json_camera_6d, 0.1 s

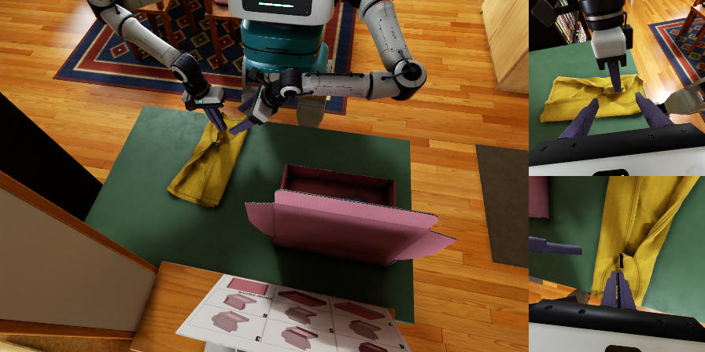R -150 -173 1070, 28 51 81, -93 -5 35, 4. L -87 -186 1007, -61 23 76, 24 -86 45, 87. Base. Camera 903, -5 -49 -87
{"right": {"position": [-0.150, -0.173, 1.070], "rotation": [-0.218, 0.858, -0.464, -0.935, -0.047, 0.352], "gripper": 0.004}, "left": {"position": [-0.087, -0.186, 1.007], "rotation": [-0.756, -0.459, -0.467, 0.240, -0.858, 0.454], "gripper": 0.087}, "base": [0.000, 0.000, 0.000]}

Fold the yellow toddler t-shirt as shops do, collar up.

{"right": {"position": [-0.145, -0.171, 1.073], "rotation": [-0.218, 0.857, -0.466, -0.959, -0.101, 0.263], "gripper": 0.001}, "left": {"position": [-0.061, -0.187, 0.994], "rotation": [-0.782, -0.448, -0.434, 0.241, -0.858, 0.453], "gripper": 0.081}, "base": [0.000, 0.000, 0.000]}
